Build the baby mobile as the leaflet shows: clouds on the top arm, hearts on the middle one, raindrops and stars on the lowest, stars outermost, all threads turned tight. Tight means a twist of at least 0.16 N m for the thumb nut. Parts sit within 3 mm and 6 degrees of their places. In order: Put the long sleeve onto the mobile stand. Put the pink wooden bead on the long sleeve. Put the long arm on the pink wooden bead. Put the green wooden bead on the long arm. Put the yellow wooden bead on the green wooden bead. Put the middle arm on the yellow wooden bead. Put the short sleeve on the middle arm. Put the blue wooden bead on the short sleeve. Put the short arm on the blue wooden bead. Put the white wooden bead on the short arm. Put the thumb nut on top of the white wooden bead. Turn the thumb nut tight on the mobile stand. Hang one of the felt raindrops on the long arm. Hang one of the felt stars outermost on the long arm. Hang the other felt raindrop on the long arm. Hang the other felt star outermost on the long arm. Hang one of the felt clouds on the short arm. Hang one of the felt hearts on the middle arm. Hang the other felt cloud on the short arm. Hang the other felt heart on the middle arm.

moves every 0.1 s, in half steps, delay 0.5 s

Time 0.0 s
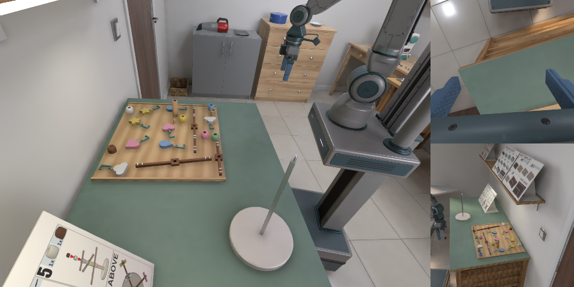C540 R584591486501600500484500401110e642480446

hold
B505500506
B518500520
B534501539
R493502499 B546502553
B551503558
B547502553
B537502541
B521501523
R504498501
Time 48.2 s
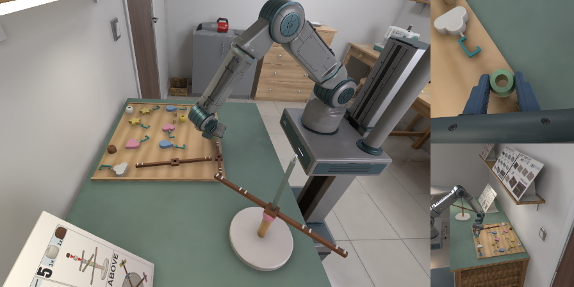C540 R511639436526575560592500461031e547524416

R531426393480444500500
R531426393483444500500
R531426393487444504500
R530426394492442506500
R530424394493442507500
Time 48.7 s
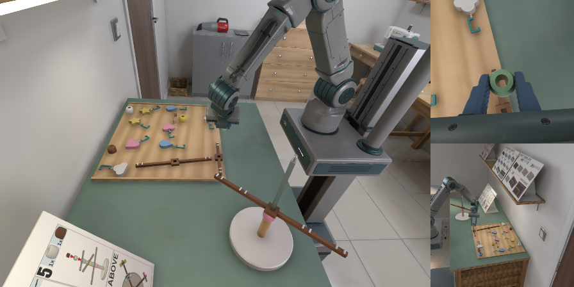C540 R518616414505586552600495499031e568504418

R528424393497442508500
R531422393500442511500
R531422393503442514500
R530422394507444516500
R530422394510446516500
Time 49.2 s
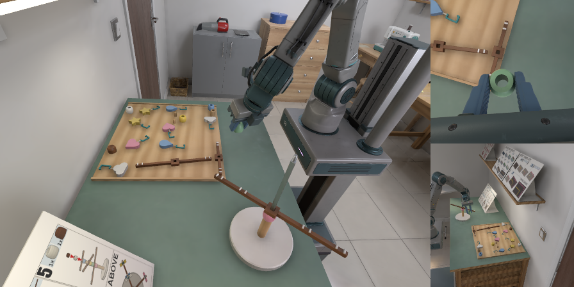C540 R525598388480590539589500546031e584496419

R530422391513446518500
R531426393514448520500
R531452398513458518500
R530480405510472513500
R521502428506484508500
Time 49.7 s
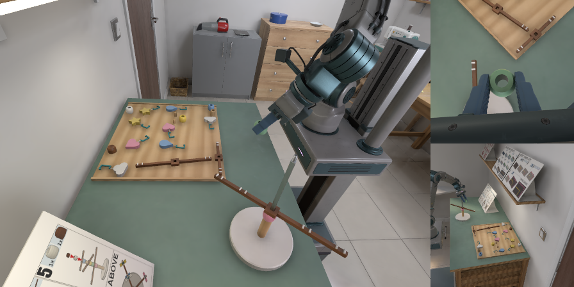C540 R533577359453585523553506585031e595492419

R513512456
R507510482
hold
hold
hold
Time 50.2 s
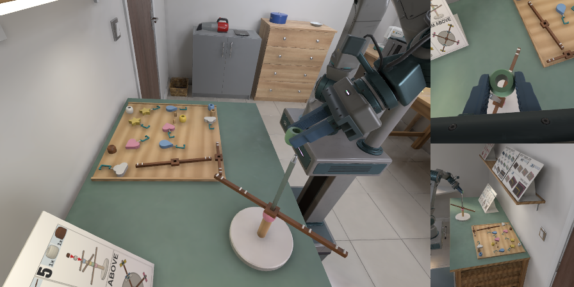C540 R541565330435575511517500599031e595496407

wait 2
R499502501
R497506500
R496510499
R499512499500500497500
R500512500
R500510500
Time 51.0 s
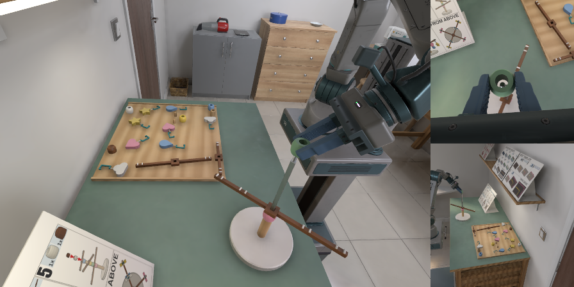C540 R542566328434575511516500599031e594497405

R500510500
R500512500
R499512501
R499510501
R500508500
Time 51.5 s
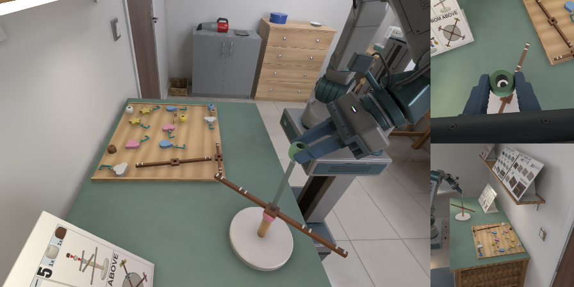C540 R541569328435576511516500599031e593497404

R500508500
hold
hold
hold
hold
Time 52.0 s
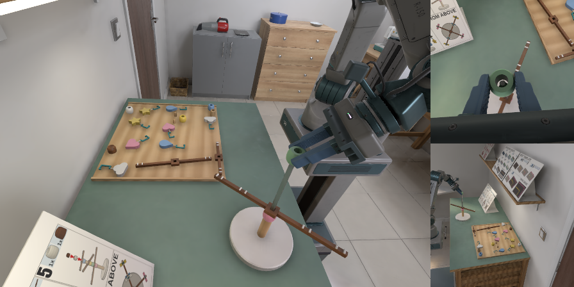C540 R541572328435576511516500599031e593498404

R500516500
R500536500
R500564500
R500584500
R499598499
R499600499
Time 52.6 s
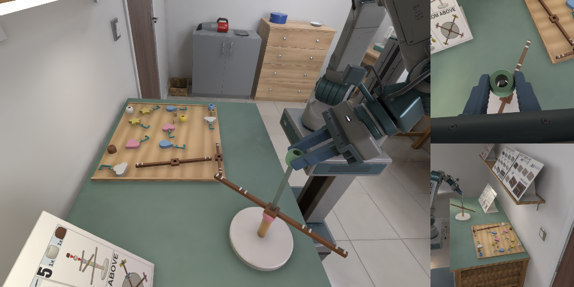C540 R541573327435576511516500599031e592498403

R499600499
R499594499
R500574500
R500548500
R500524500
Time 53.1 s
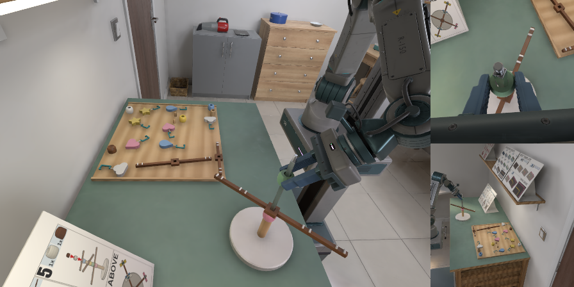C540 R541593328435575511516499599031e587504395

R501508499500500500513
R500500500500500500500
hold
hold
hold
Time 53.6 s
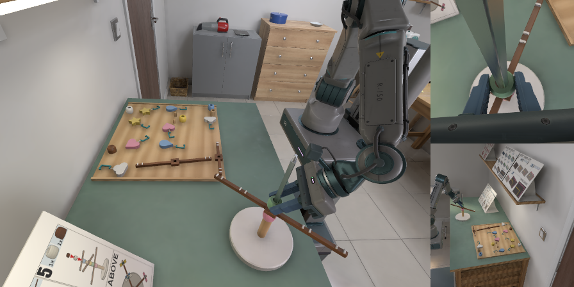C540 R541612328435576511516500599031e584510388

hold
R510486499
R520470497
R535456499499502499500
R545454506497504497500
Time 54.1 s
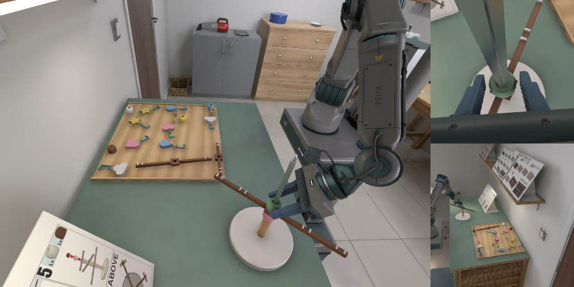C540 R541612328435576511516500599044e584510388

R552474527496512493500
R551500551494520486500
R538518581492532480500
R517526605487542476500
R480528616486548477500
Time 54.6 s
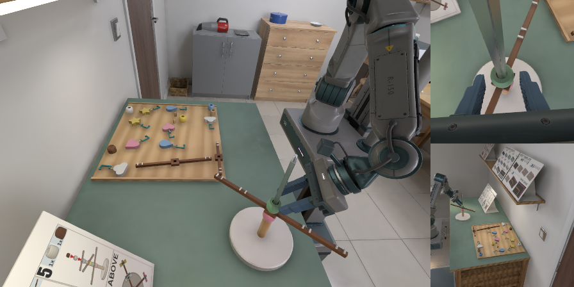C540 R548604327436576511517501598044e588506391

R445526615486546480500
R419522603489542483500
R407518593490538487500
R397516583492534489500
R392514579492532492500
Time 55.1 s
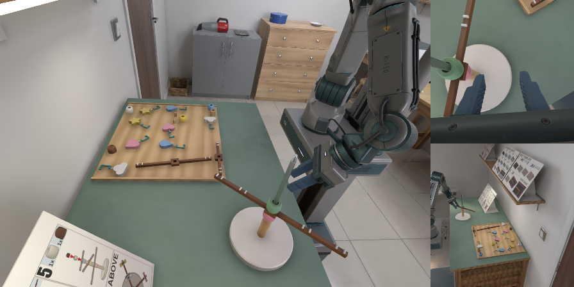C540 R555608349455587520547505588044e590499404

R391514578493532493500
R391514575494530494500
R392514576497530494500
R395514582500532494500
R400514589501536493500
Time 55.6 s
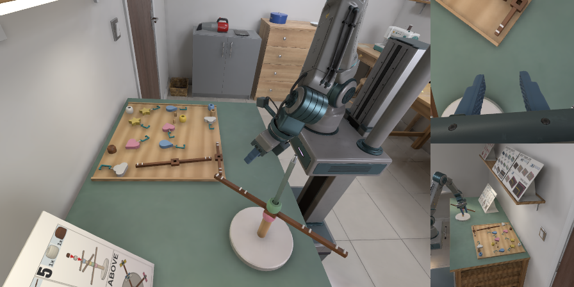C540 R530613374473593524575505566044e581498415

R407514593504538493500
R412516599508540494500
R418516605511540494500
R424516610514542494500
R429516616518544496500
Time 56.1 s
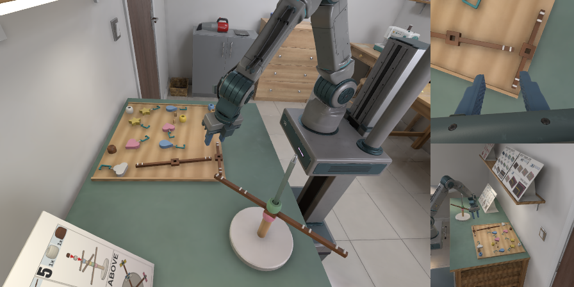C540 R502617396487595528591501541044e564506422

R439518620524544499500
R448518623528544500500
R457516624531544500500
R467518620533540501500
R479536600530532501500
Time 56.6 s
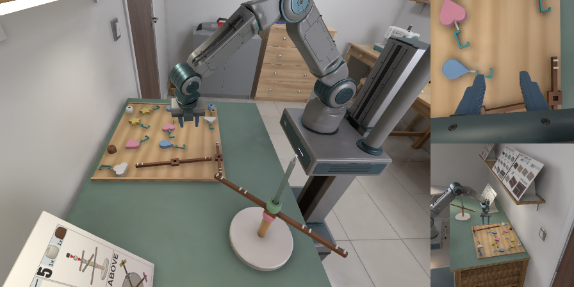C540 R482621421504592538600493507044e550517426

R490552575523522503500
R496554544513510501500
R500542520
R501522504501500501500
hold
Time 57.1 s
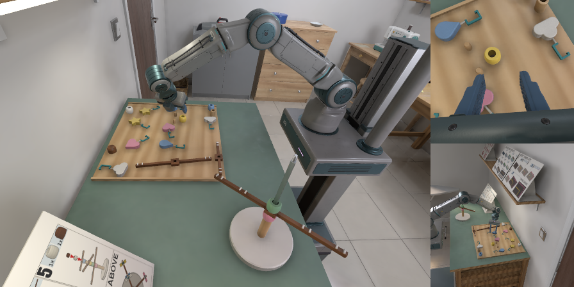C540 R470628456525578557593497464044e533540430

R500500500
hold
hold
R503510506
R506522514
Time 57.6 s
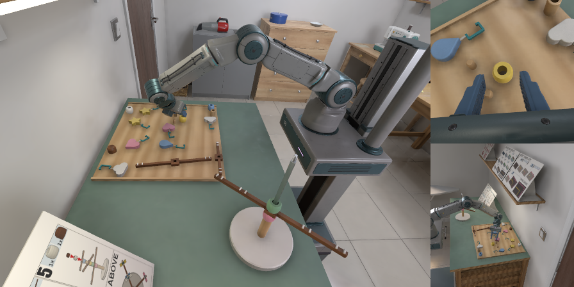C540 R470637462527575560591500459044e530547431

R508538523
R510544527
R511538523
R508524514
R503510506
hold
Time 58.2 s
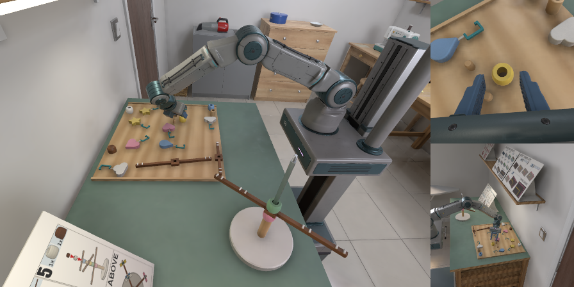C540 R471641465527575560591500459044e529549432

hold
R500500500500500500460
R500500500500500500460
R500500500500500500468
hold
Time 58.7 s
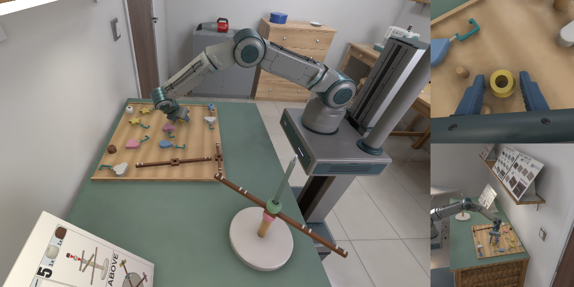C540 R473647468527575560591500459044e528551433

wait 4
R500482500
R503462497500502500500
R508432486497506506500
R518414467494514511500
R534412435491532523500
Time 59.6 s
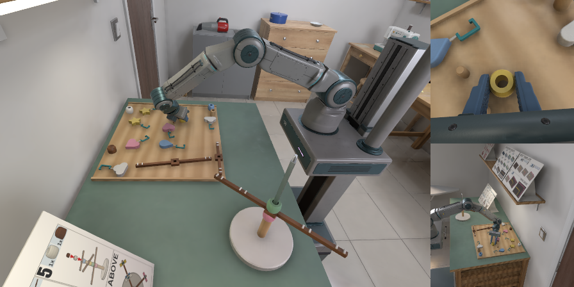C540 R473647468527575560591500459031e528551433

R548426407486546531500
R555436391483554534500
R559440387482560533500
R559442384480562528500
R558442383480564525500
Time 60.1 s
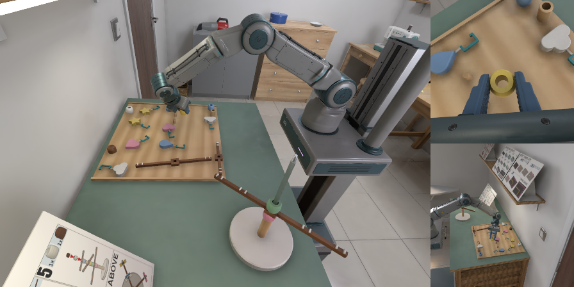C540 R476630461526580554585507448031e536535431

R559442381479566521500
R561440383477566517500
R559440384477568514500
R558438383477568508500
R558438383476568504500
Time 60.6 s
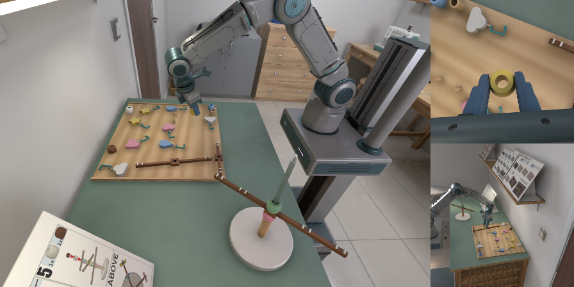C540 R491613431523593527542516411031e553514426

R558438383476568501500
R558438383476568496500
R557436381475566491500
R557436381473566487500
R558434383473566484500
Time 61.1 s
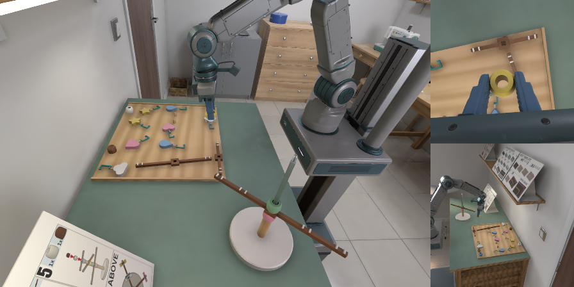C540 R507597399518598496481499402031e572500425

R559434384472564480500
R557434384472562477500
R557434384472560472500
R558438385472556469500
R557458390476544473500
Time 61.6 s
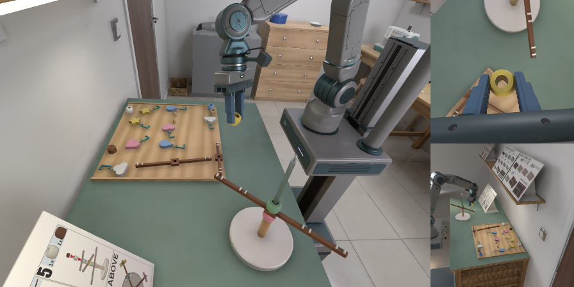C540 R522580368513593465427485433031e588493425

R552484400482532479500
R538504425489518489500
R523512455
R509510480497502500500
hold
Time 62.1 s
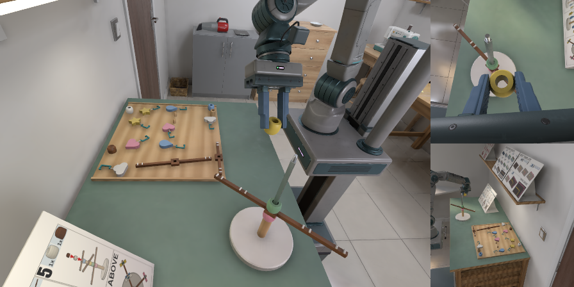C540 R537564338508579439402496482031e598490426

hold
hold
hold
hold
R500504500
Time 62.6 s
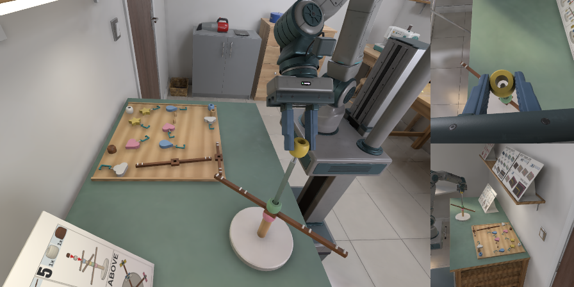C540 R543566326506575434400500490031e598491423

R501508499501500499500
R503512497
R501512499
R500510500
R499510501
R500512500
R500512500
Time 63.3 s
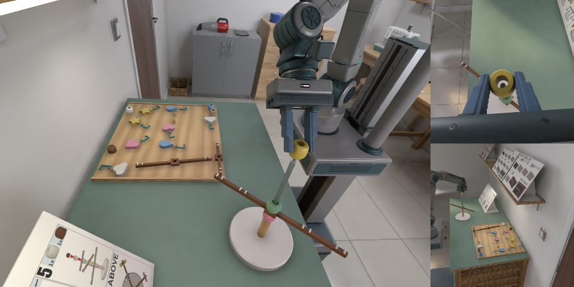C540 R543567326507575434400501490031e598491422

R500510500
R500508500
R500508500
hold
hold
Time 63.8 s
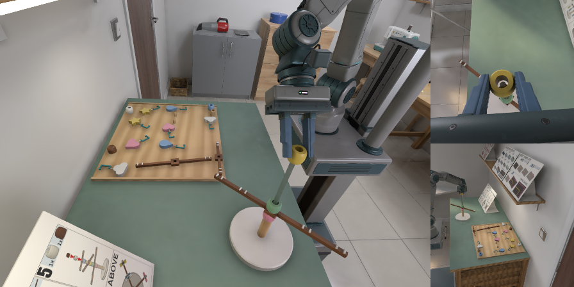C540 R543571326507575434400500490031e597491422

hold
R500512500
R500528500
R499552501
R500570500
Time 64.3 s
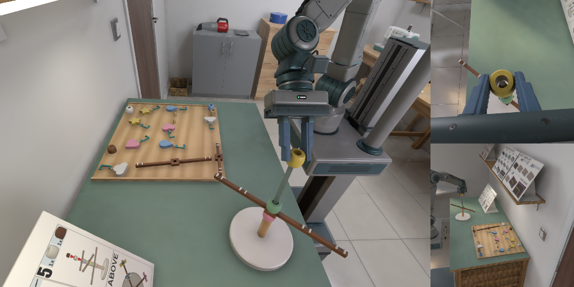C540 R543572326507575434400500490031e596491421

R499582499
R497584500501500501500
R500584500
R500580500
R497560500
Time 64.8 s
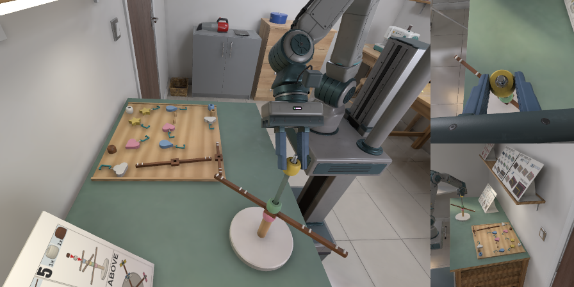C540 R543582326507575434400501490031e592493419

R499538501
R499518501
R500506500500500500513
hold
hold
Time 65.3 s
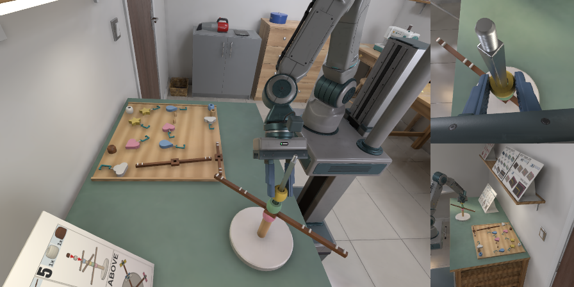C540 R543602326507576435400500490031e583497414

hold
hold
hold
R499486510
R496470521
